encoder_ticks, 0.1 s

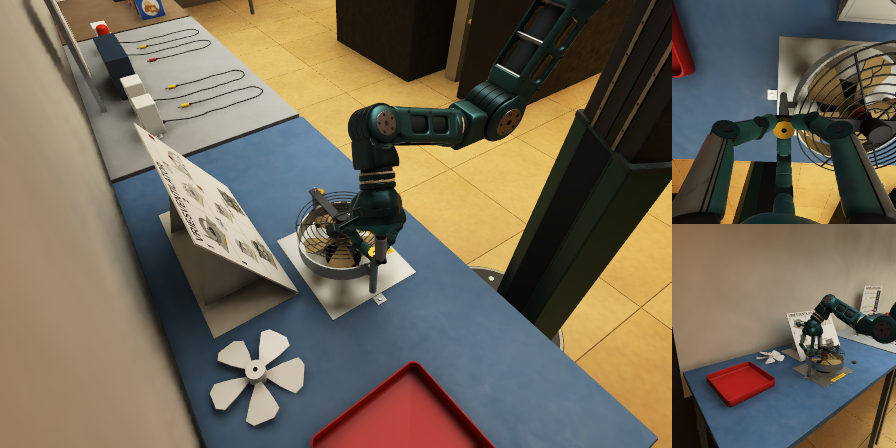R joints -23 23 85 36 -91 118, 469 239 133, 0 -1 -100, 4 -100 1, 20, tips 0 -18 152, 16 9 152, -16 9 152. Torso joints 841. Base. Camera 546 717 717, -1 -69 -72, -100 5 -4
1781,2312,3017,2462,1010,3387,20,0,-18,152,16,9,152,-16,9,152,841,0,0,2048

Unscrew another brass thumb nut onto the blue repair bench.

1787,2381,2902,2515,844,3109,5,0,-8,148,2,1,145,-2,2,145,841,0,0,2048
